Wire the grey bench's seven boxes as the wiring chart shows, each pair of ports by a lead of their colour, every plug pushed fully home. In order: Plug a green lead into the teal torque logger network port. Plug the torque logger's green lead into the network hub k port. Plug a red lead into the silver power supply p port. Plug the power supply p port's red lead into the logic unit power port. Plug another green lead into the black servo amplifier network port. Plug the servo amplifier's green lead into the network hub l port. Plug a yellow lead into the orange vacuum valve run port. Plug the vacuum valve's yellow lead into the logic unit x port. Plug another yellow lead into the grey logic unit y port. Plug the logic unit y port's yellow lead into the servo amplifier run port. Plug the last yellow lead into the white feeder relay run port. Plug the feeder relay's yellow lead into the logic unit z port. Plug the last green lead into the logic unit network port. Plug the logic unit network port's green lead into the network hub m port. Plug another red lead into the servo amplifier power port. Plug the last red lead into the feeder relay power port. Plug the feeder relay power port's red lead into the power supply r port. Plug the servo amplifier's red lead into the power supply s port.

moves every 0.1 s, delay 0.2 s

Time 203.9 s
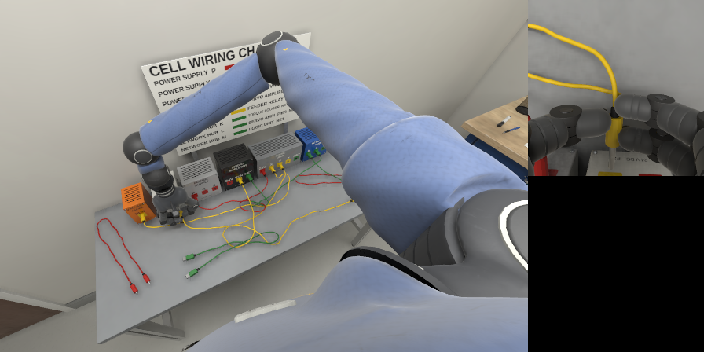C551 R420692358500600500410500457004t500484659i515508661m485513661e510562396 E474552

R496499504e496498499
R497499503
R498500502
R498499503
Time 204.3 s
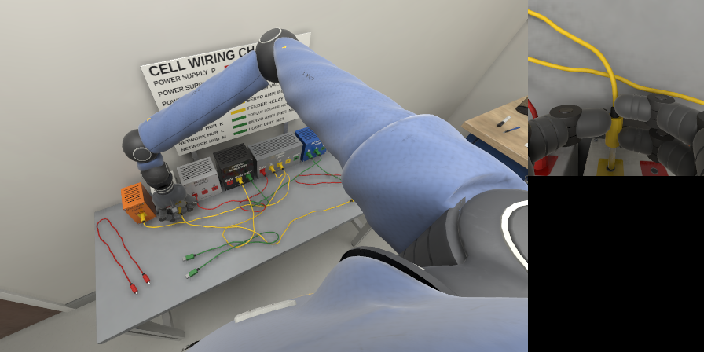C551 R418692361499600501410500457004t500484659i515508661m485513661e509560395 E474552

R497498504
R496498506
R496499506
R497499504t500516490i500486491m500486492
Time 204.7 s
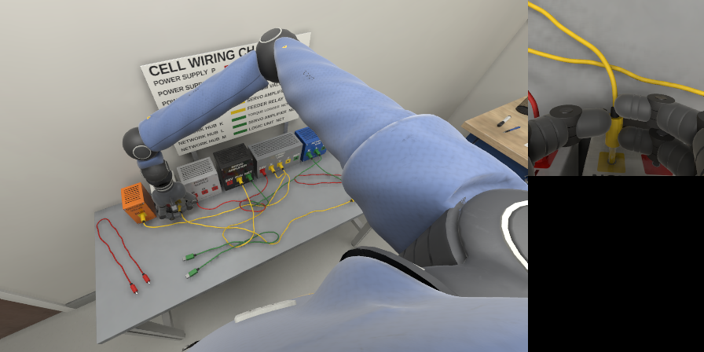C551 R417692363499600501410500456004t500484659i515508661m485513661e509560395 E474552

Rt500518489i500484490m500485492
Rt500519487i500483489m500483490
Rt500520487
Rm500482490
R498499502501500500500
R496499505
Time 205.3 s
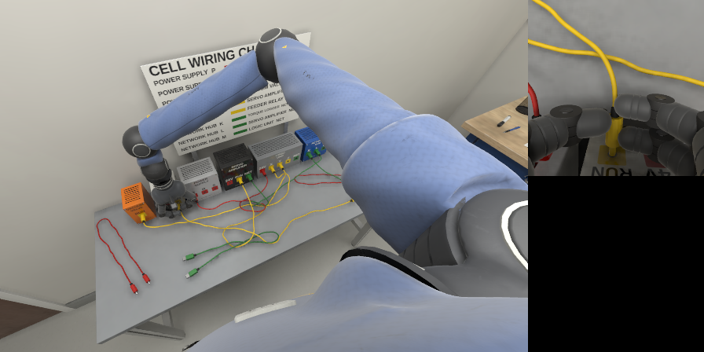C551 R416692365499600501410500457004t500484659i515508661m485513661e509560395 E474552

R495498508501500501500
R495498510502500501500
R495498510t500521486i500482488
R495498509
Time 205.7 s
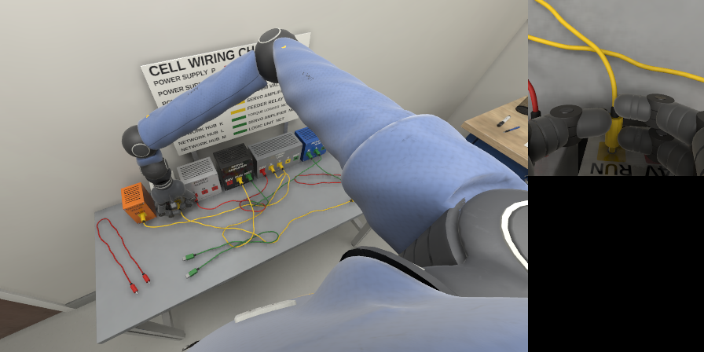C551 R416692366498600502410500456003t500485659i515508661m485513661e509560396 E474552

R496498507
hold
hold
R498498503
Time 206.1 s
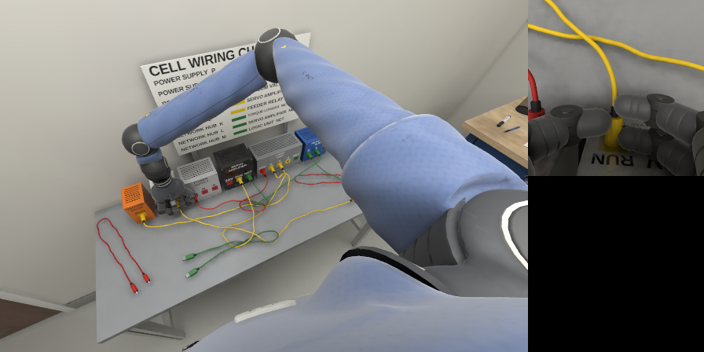C551 R415692368498600503410500456003t500485659i515508661m485513661e508560396 E474552

R500499500
R500499499t500515490i500489492m500487492
Rt500504496i500501496m500497496
Rt500497500i500509499m500504499
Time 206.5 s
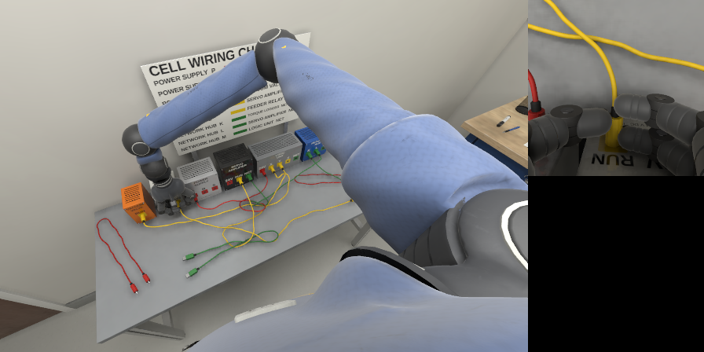C551 R415692368498600503410500456003t500485659i515508661m485513661e509560396 E474552

Rt500495500i500510499m500505499
Ri500510500m500505500
Rt500497500i500504500m500504500
Rt500499500
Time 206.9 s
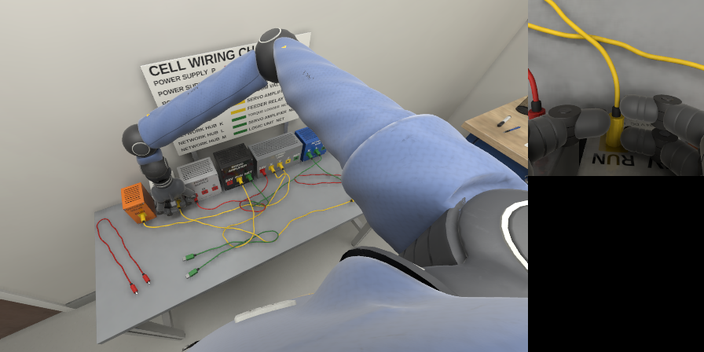C551 R415692368498600504410500456010t500483659i515514660m485516660e509560395 E474552

R500498498
R500495497t500501500e499496500
R502491497t500501500m500499500
R508486497500501500500
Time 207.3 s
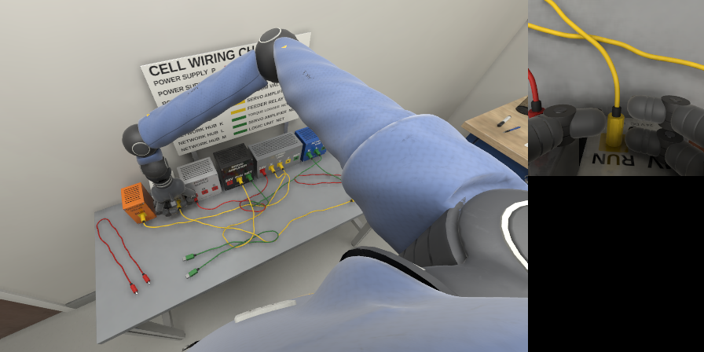C551 R415692368498600504410500456017t500480659i515519660m485519660e509560395 E474552

R518483498500502500500
R533484501500504500500
R547487503499506499500t500496500i500503500m500503500e542492510
R552488504499507499500e549491510
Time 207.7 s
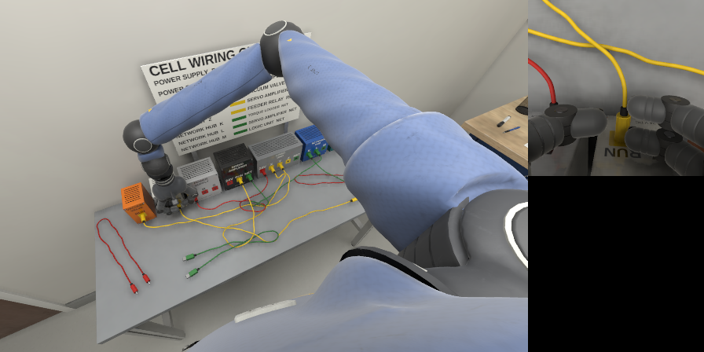C551 R420686367498600504409500458016t500481659i515518660m485519660e514556397 E474552

R552488504500508499500e549492508
R551490503500508499500e550494506
R551491504499509499500e553495504
R552494504499511499500
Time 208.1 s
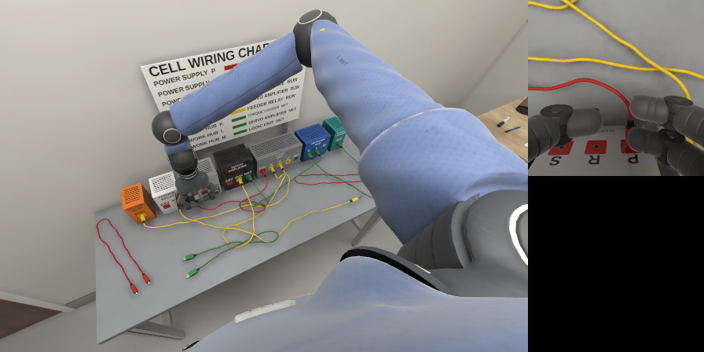C551 R441681369498600504405500468022t500477659i515521660m485521660e534552401 E474552

R553497503499513499500
R552498504499514499500e555499497
R552499504500514499500e554497495
R552499504500515499500e556499492
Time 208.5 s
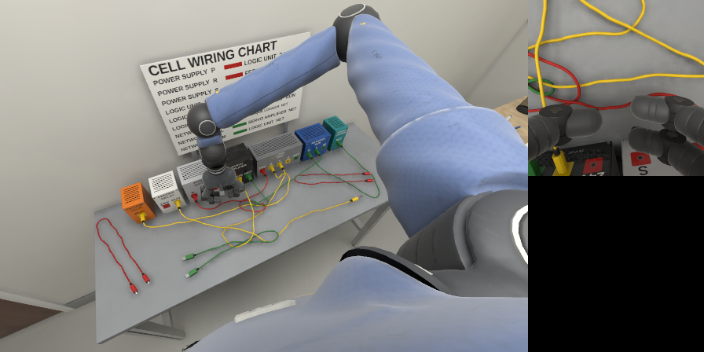C551 R465678371499600503401499484022t500477659i515521660m485522660e558551401 E474552

R552499504500515499500e557501489
R552498504500514499500e558501486
R552499504499514499500e558500483
R552499504499514500500e558499478
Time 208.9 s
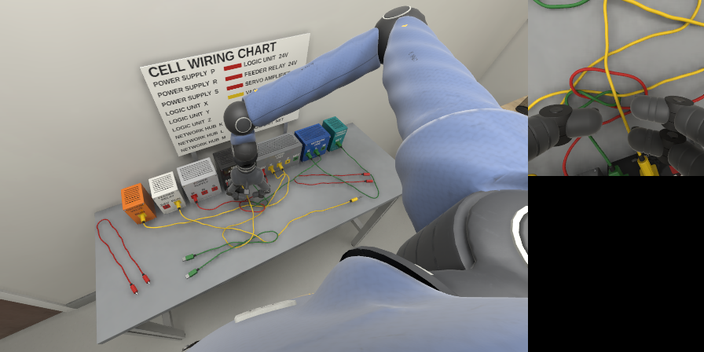C551 R488679373500600503400499507022t500477659i515521660m485522660e582550398 E474552

R552499503500514500500
R552498504500515499500
R552499504500515499500
R552498504500514500500
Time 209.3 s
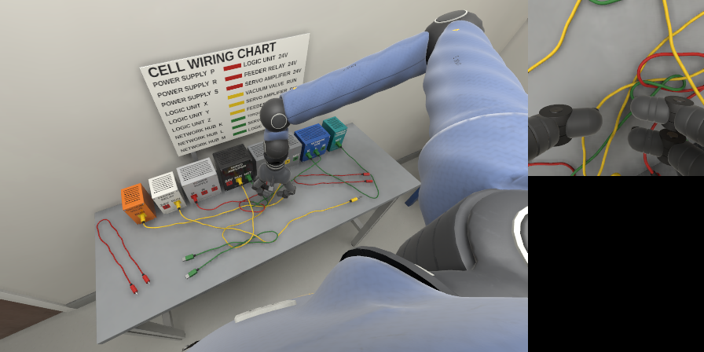C551 R512680375500600502404499528022t500477659i515521660m485522660e609551388 E474552

R552499504500514500500e554498463
R552499504500515499500
R552499504500515499500
R551498504500514500500
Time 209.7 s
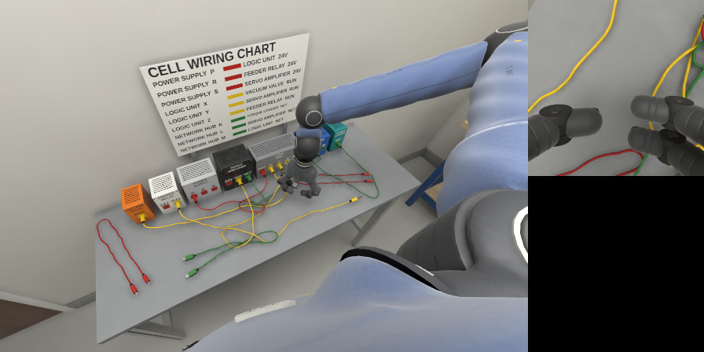C551 R535680378500600502413499549022t500477659i515521660m485522660e633550373 E474552

R551499504500514500500
R551500504500513499500
R549502503500511499500
R546504503500509500500
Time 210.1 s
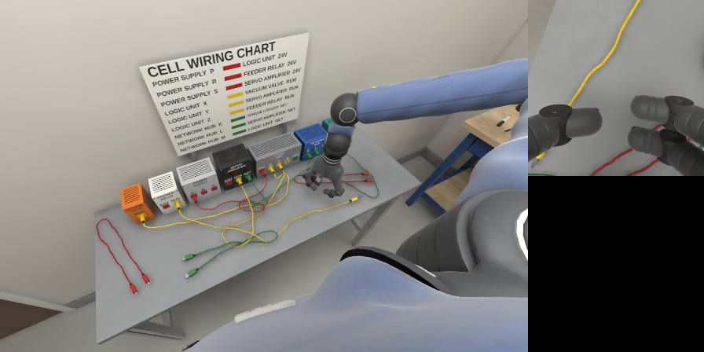C551 R559679380500600501426499568022t500477659i515521660m485522660e654551354 E474552

R544505504500507500500
R543505504500506499500
R540505503500505499500
R534505502500504500500
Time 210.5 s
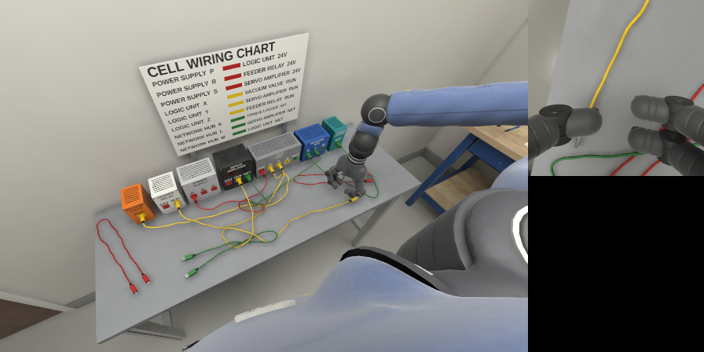C551 R580682382500600501437500577022t500477659i515521660m485522660e667552336 E474552

R525503501501503500500
R513501500e505503488
R503499499e501503496
Re500501499
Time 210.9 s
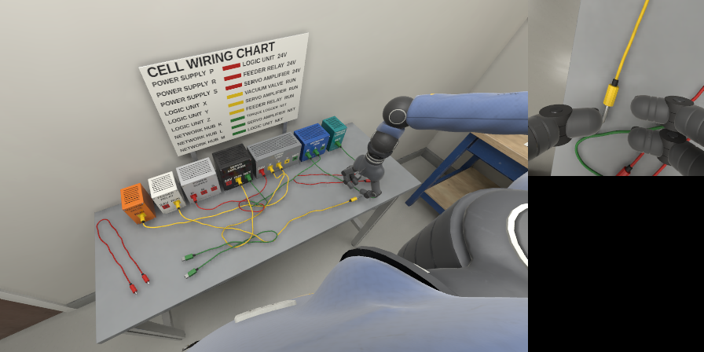C551 R595684383500600500442500581022t500477659i515521660m485522660e673552325 E474552

hold
hold
R498508497500504500500
R496518496500508500500
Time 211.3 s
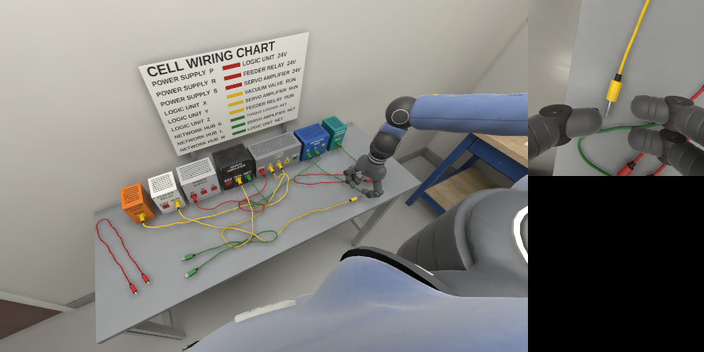C551 R596684383500600501442500582022t500477659i515521660m485522660e674553324 E474552

R494526496500511500500
R493529495500512500500
R495525495500509500500
R498519497501505500500
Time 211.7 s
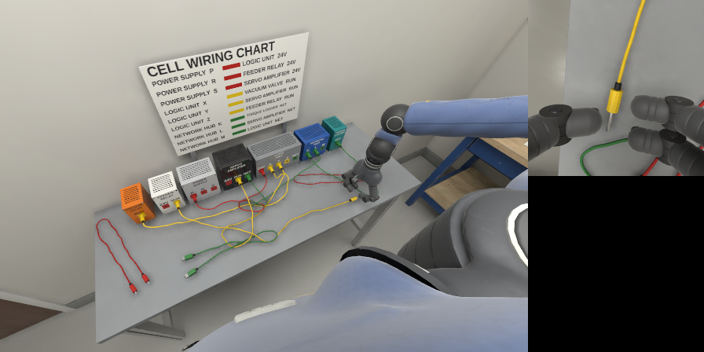C551 R595692383501600500451500587022t500477659i515521660m485522660e671553328 E474552

R500513498
R499509498
R499507498
R499505499
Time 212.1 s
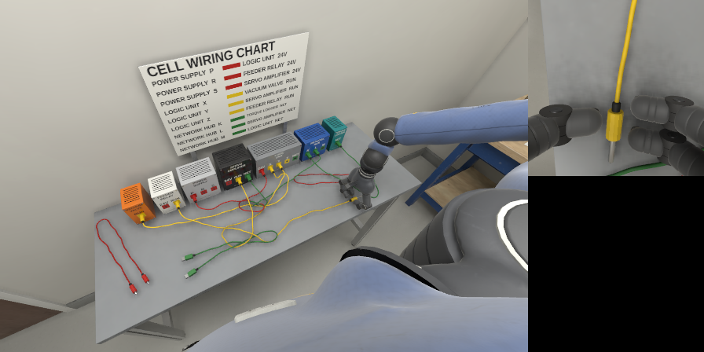C551 R594702381501600500460500591022t500477659i515521660m485522660e669554333 E474552

R500502499
Ri500501501
Rt500500501
Rm500501501
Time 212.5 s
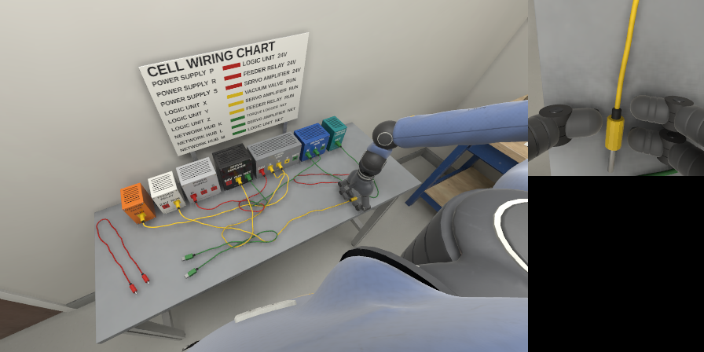C551 R594704382501600501459500591022t500477658i515521659m485521659e668555335 E474552

hold
R500498499
R500495499t500504501i500497501m500497501
R499495498t500505500i500496500m500495500
Rt500505500i500495500m500495500
Rt500504500i500495500m500495500
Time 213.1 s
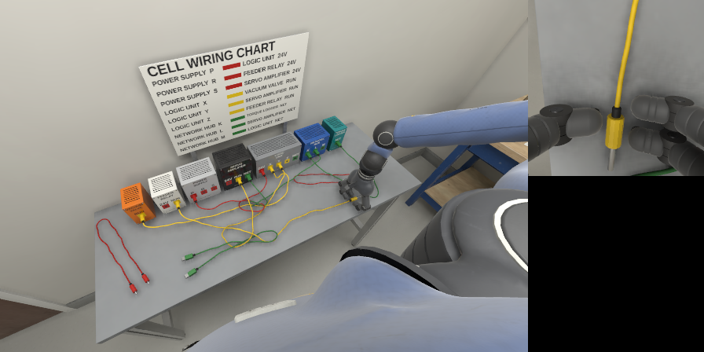C551 R594703382501600501460500591021t500478659i515521660m485521660e668555334 E474552

Rt500503500i500495500m500495500
Rt500503500i500495500m500495500
Rt500504500i500495500m500495500
Rt500498500i500495500m500501500
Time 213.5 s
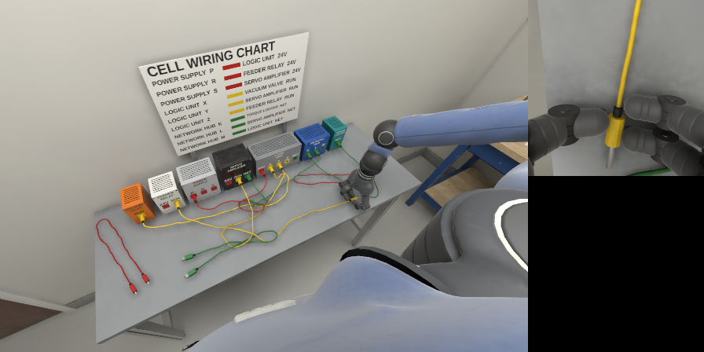C551 R594703381501600501459500591010t500483659i515515660m485515660e668555334 E474552

Ri500494499m500501499
R500499499t500503498i500498498m500497498
Rt500506497i500498498m500495498
Ri500499499
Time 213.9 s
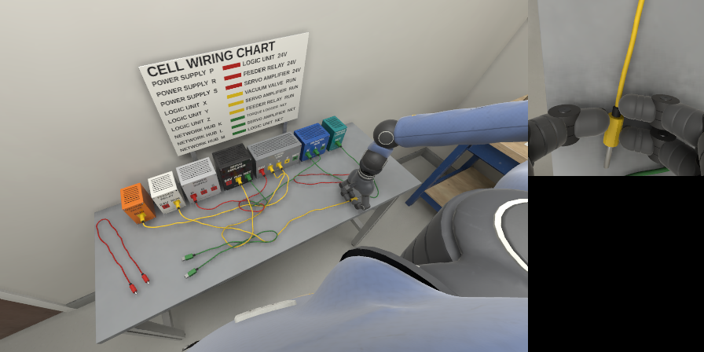C551 R594703381501600501459500591008t500482659i515510661m485514660e668555334 E474552

Rt500504498
hold
R499497499t500504498i500498498
R499489499t500505498i500497498
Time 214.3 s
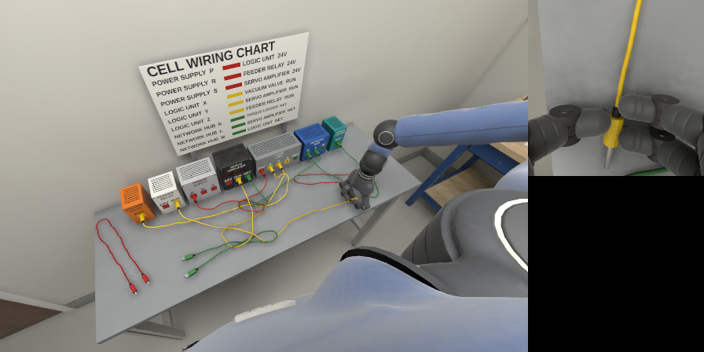C551 R594703381501600501459500591006t500484659i515511660m485513660e668555334 E474552

R500481499
R500476499t500506497i500496498m500495498
R500476498
R499485499
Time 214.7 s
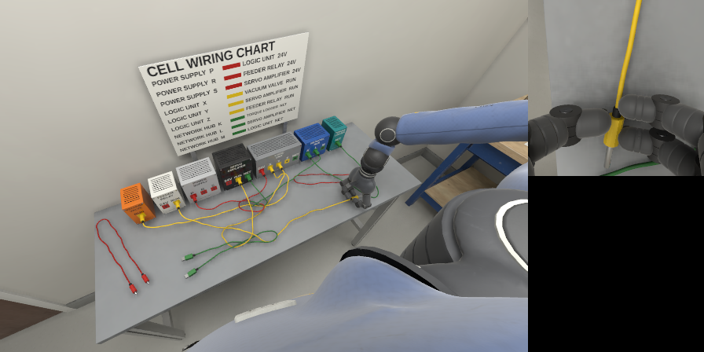C551 R594699381501600501459499591005t500484659i515511660m485513660e670554331 E474552

Rt500507496i500495497m500493497
hold
hold
R500498498t500509495i500494497m500492496
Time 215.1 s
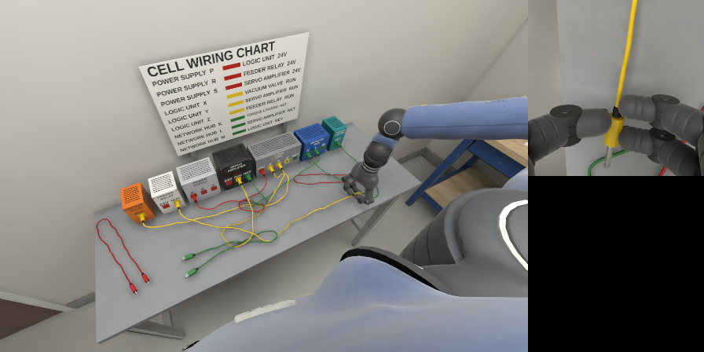C551 R594693382501600501459500591005t500485659i515511660m485513660e671553329 E474552

R498496499500499500500
R490489503500495500500i500493497m500491496
R480481507501490500500t500510494i500493496
R470476512503482501500m500490495
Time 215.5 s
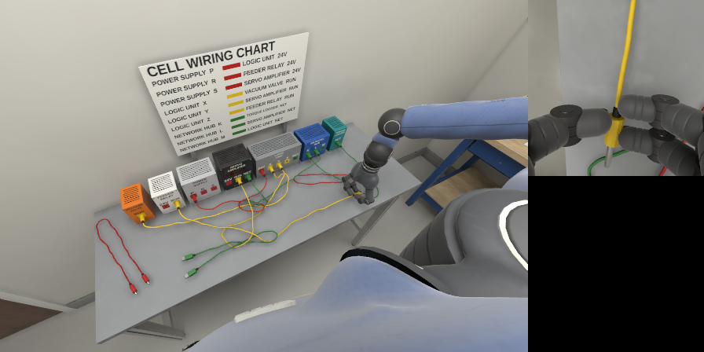C551 R594692382501600501459500591005t500485659i515511660m485513660e671553329 E474552

R462476515503473501500t500511494i500492496
R457483517503464501500
R455491518503458502500t500512493i500491495m500489494e479497532
R456496519502456503500
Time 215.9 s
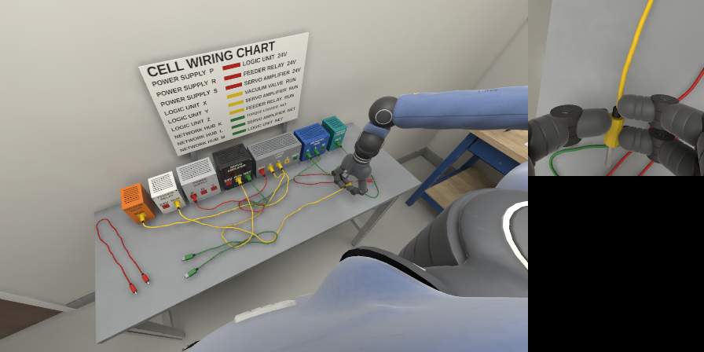C551 R581683387499600504436496576004t500485659i515510660m485513660e667553336 E474552

R458497519502456504500t500513492m500488494
R460501517502460504500
R462502515501464504500t500514491i500490494
R463503515501466503500m500487493e474500528
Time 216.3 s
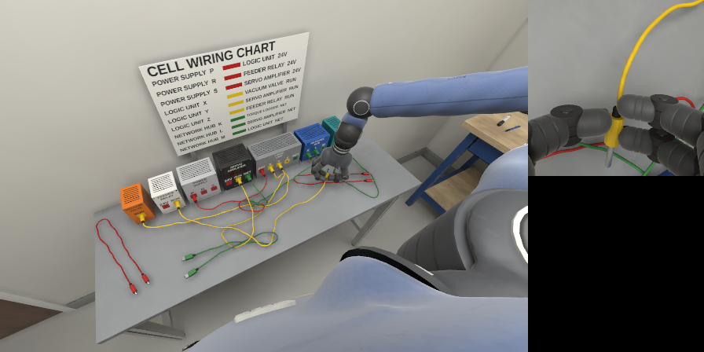C551 R562681396492600504402492520004t500485659i515510660m485513660e657552350 E474552

R464504516501467503500e471498529
R466506515500473503500t500515491i500489494m500486493
R471510513500480503500
R480513513500489502500t500516490i500488493m500485492
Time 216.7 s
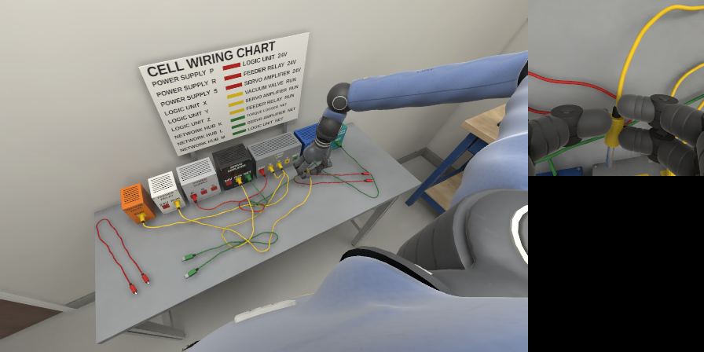C551 R545684404487599499407487467004t500485659i515510660m485513661e645552363 E474552

R489513512500496501500
R493510509t500517489i500487492m500484491
R496507507
R497503503t500518488
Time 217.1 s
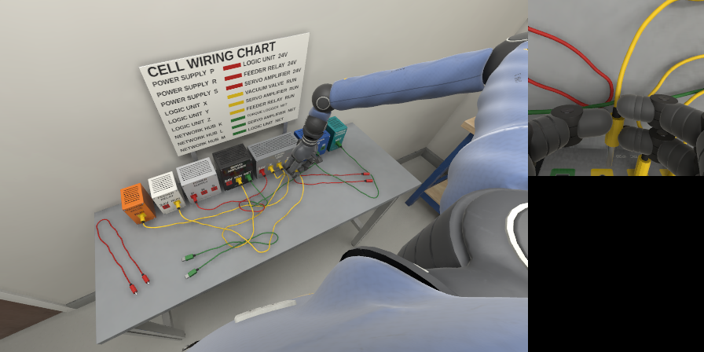C551 R536690410485599495415485449004t500485659i515510660m485513661e635554372 E474552

hold
Rt500519487i500486491m500483490
hold
hold
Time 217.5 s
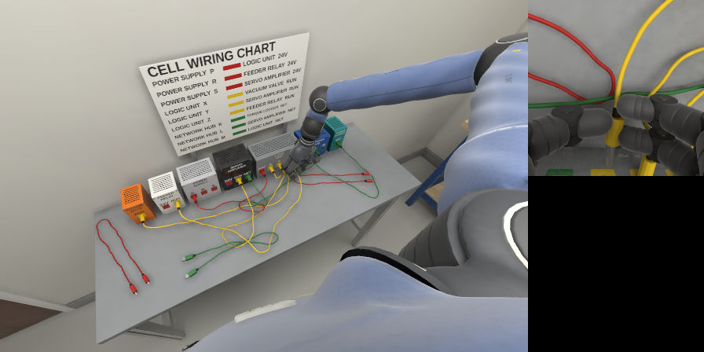C551 R535692412485599496415485449004t500485659i515510660m485513661e633555373 E474552

Rt500520487i500485491m500482490
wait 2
R498498504501502500500
R497498508501503501500
R497498507
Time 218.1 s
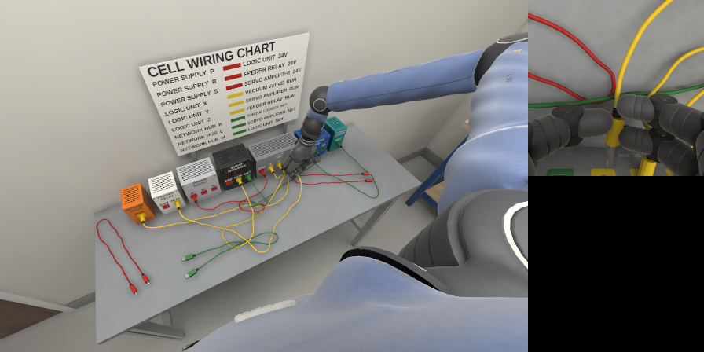C551 R535692412485599496415485449003t500486659i515510660m485513661e633555373 E474552

R497498504501501500500
R497499502
R497499502
R497498504e495497504
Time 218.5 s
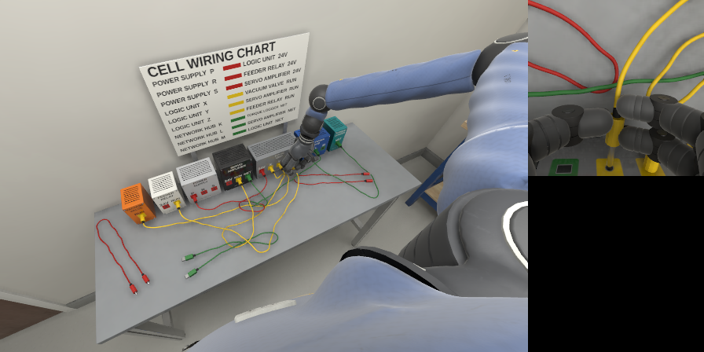C551 R534692415484599497414485452003t500486659i515510660m485513661e632555374 E474552

R497498505e495497504
R496498506
R496498505
R497498504
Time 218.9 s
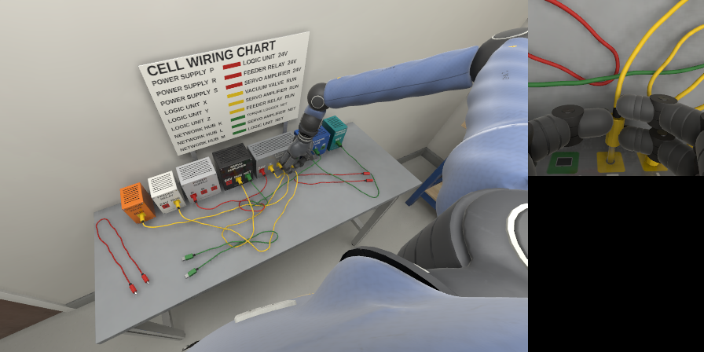C551 R533691418484599498414485452003t500486659i515510660m485513661e631553375 E474552

hold
hold
hold
R498498502
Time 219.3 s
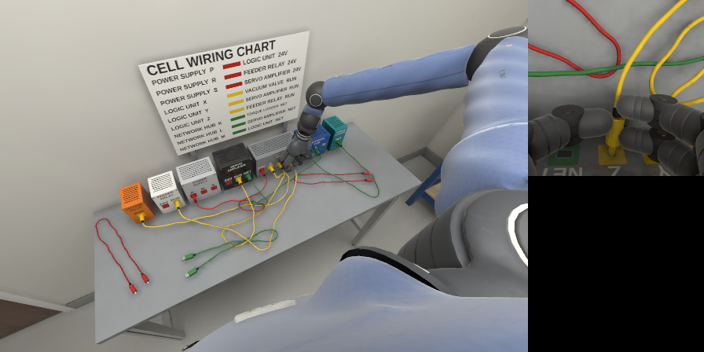C551 R532691420484599498414485452003t500486659i515510660m485513661e629554376 E474552

R496498505
R495498507
R495498509
R494497511
R494497510500500500500
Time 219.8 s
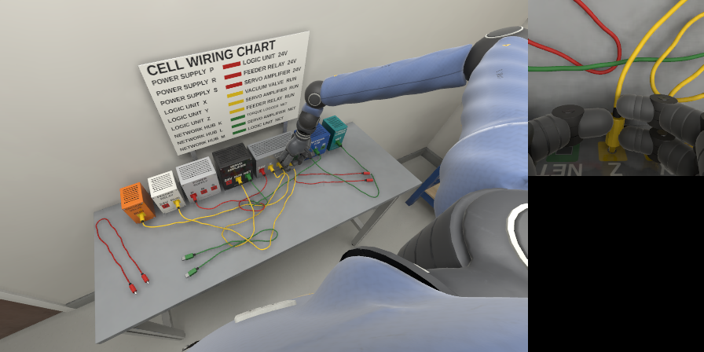C551 R531691421484599498414485452003t500486659i515510660m485513661e628554377 E474552

hold
R497497506
hold
hold
